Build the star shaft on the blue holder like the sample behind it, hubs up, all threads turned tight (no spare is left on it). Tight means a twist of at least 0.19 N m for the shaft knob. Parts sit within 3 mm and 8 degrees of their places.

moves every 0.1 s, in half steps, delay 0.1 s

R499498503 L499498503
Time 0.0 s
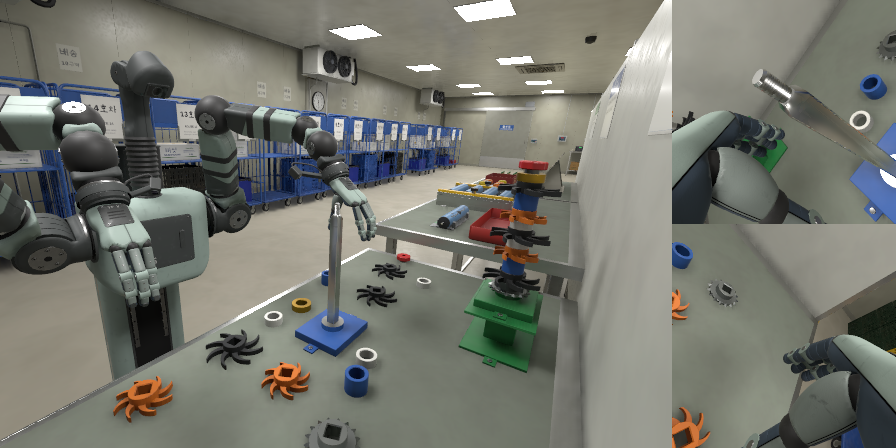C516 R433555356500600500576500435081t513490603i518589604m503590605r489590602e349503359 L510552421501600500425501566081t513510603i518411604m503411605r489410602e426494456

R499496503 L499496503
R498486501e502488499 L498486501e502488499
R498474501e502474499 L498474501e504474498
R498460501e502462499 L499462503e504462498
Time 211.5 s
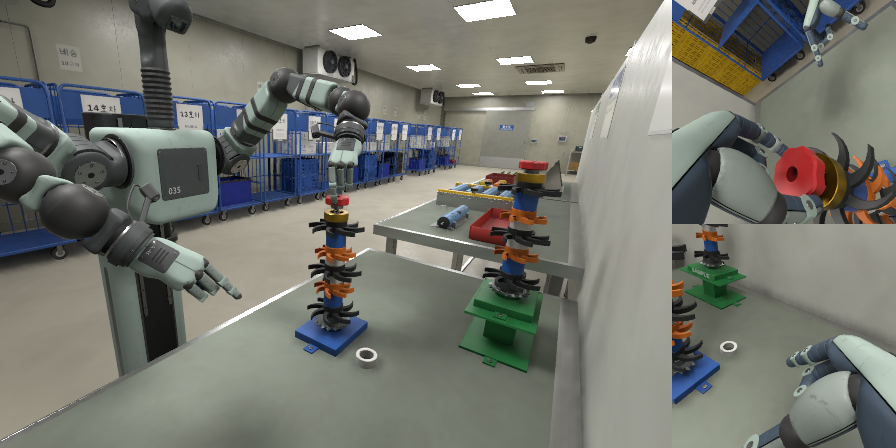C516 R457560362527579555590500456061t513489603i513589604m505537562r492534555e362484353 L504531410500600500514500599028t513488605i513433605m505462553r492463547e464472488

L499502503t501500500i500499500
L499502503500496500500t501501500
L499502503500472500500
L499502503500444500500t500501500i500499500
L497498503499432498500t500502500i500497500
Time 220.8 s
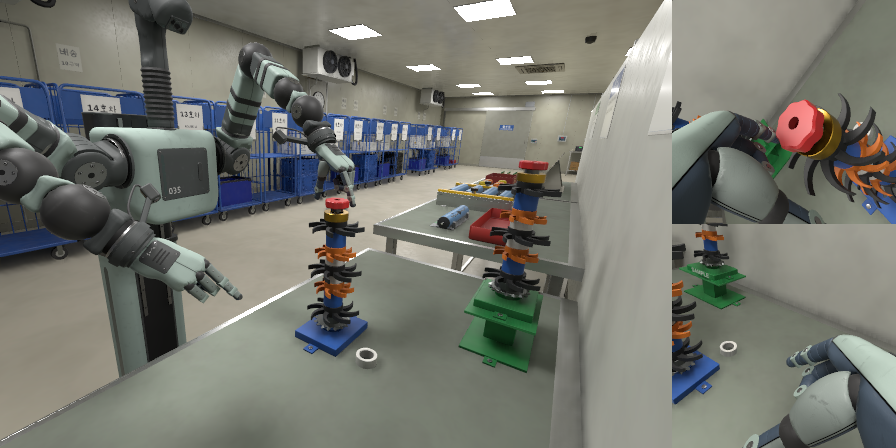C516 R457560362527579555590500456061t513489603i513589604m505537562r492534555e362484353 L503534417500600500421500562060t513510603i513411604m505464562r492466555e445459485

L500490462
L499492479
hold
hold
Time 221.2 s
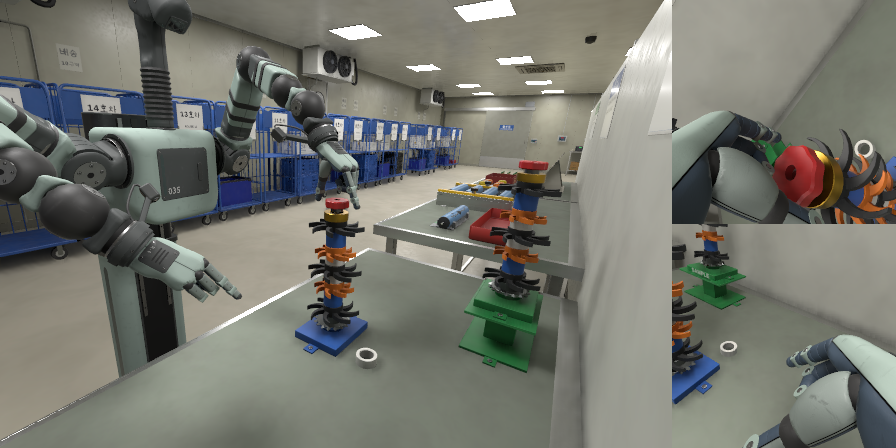C516 R457560362527579555590500456061t513489603i513589604m505537562r492534555e362483353 L504533409500600500421500562060t513510603i513411604m505464562r492466555e445461481

hold
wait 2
L500500506
hold
hold
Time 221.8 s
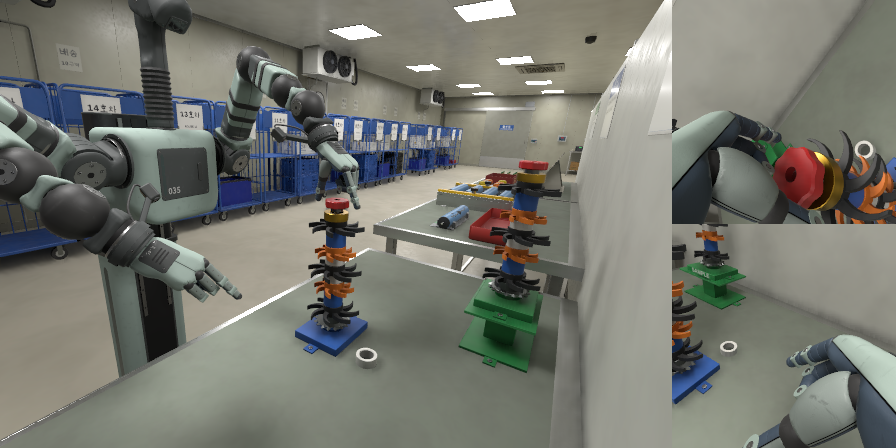C516 R457560362527579555590500456061t513489603i513589604m505537562r492534555e362483353 L504533410500600500421500562060t513510603i513411604m505464562r492466555e445461482

hold
hold
Le523508511
Le540514520
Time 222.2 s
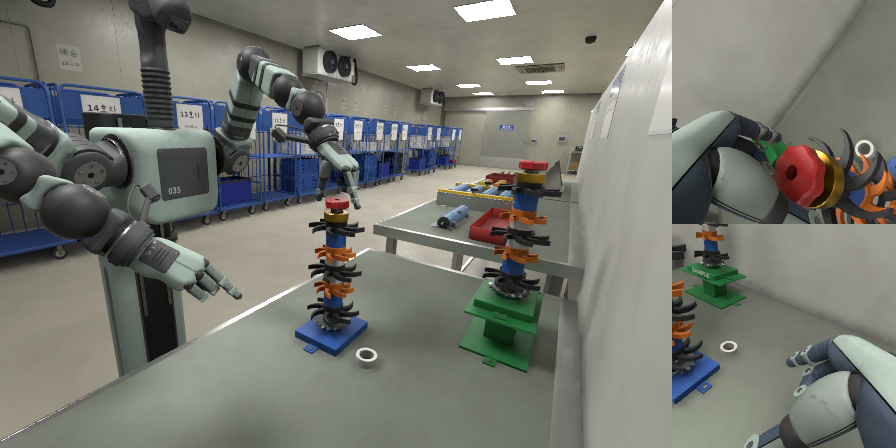C516 R457560362527579555590500456061t513489603i513589604m505537562r492534555e362484353 L504533410500600500421500562060t513510603i513411604m505464562r492466555e447461483

L499498504e547518522
Le546520518
L499498503e545524515
Le544528513
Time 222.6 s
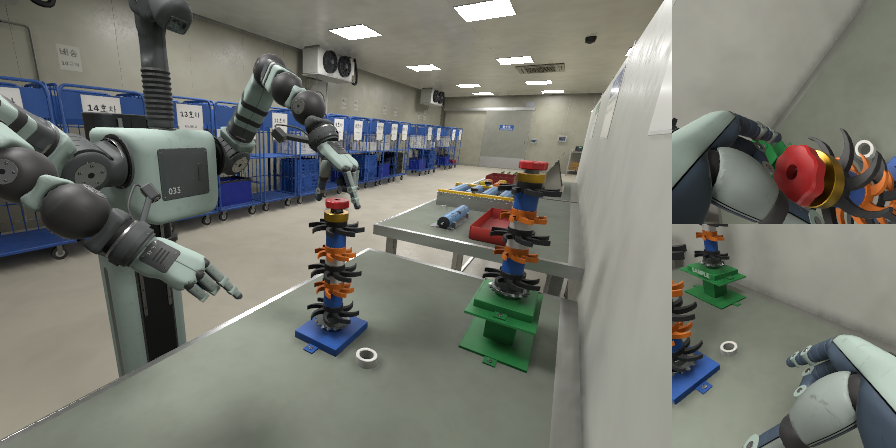C516 R457560362527579555590500456061t513489603i513589604m505537562r492534555e362484353 L504533410500600500421500561060t513510603i513411604m505464562r492466555e456465488

L498498501e543532509
Le542534507
L499498504500502500500t500497501i500503501e534528506
L497500505500504500500t500494501i500506501e514514504
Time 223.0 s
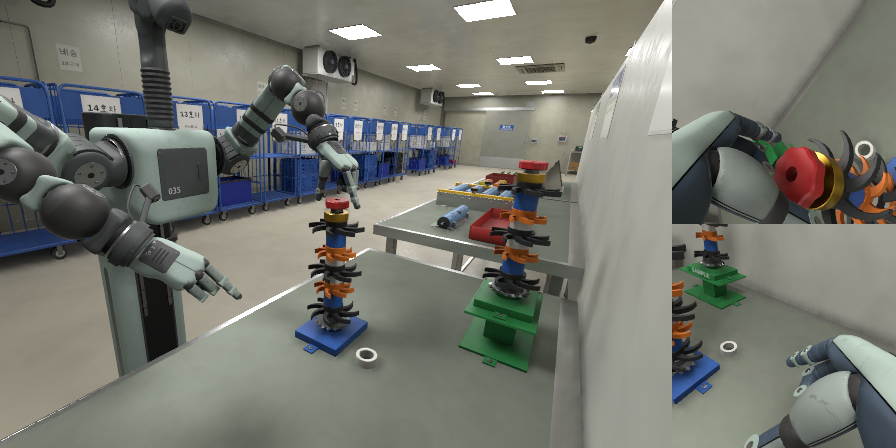C516 R457560362527579555590500456061t513489603i513589604m505537562r492534555e362483353 L504533410500600500421500562060t513510603i513411604m505464562r492466555e465471490

L497500503500492500500t500491501i500509501e494502489
L496498501500462500500t500490501i500510501
L498498501500438500500t500489500i500510500
L498500501499430498500t500489500i500511500
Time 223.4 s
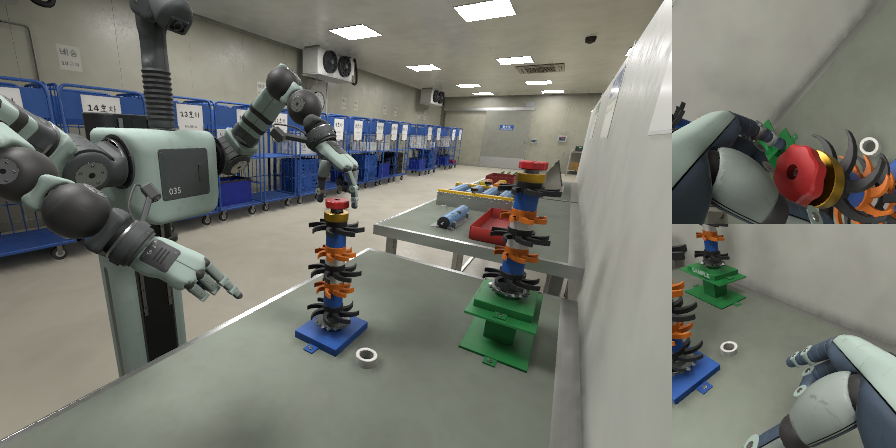C516 R457559362527579555590500456061t513489603i513589604m505537562r492534555e362484353 L504533410499600500409499541042t513499605i513423605m505464562r492466555e461471483

L501500502501428497500t500490500i500511500e461526414
L501500504502428499500t500490500i500511500
L499500504500442500500t500491500i500505500
L497496505500470500500t501501500i500502500
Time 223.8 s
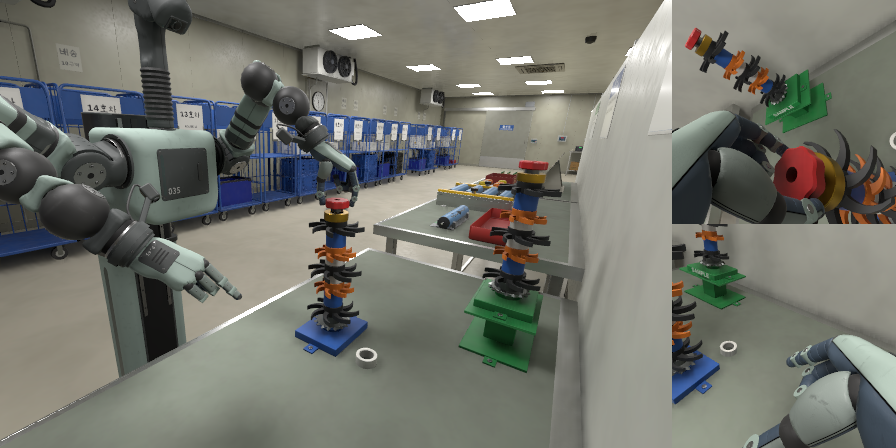C516 R457560362527579555590500456061t513489603i513589604m505537562r492534555e362484353 L504533409500600500400500492028t511489605i513433605m505464562r492466555e452478466

L497494505500492500500t502494499i500509499m500500498r500500499
Lt503486498i501518497m500500497r500500497
Lt502482497i502521496
Lt501480496i502522495m500500497
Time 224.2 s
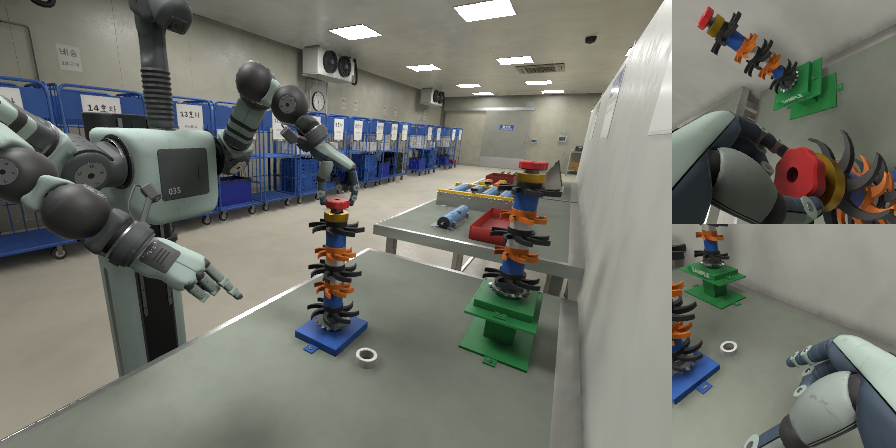C516 R457560362527579555590500456061t513489603i513589604m505537562r492534555e362483353 L504533410499600500401499488027t513489605i513434605m505464560r492466553e451478464

L497498505499508498500t501479496i502522495m500500497r500500498
L497498505499526498500t501480496r500500498e511474532
L497498505500540500500m500500497r500500498
L497498505500544500500
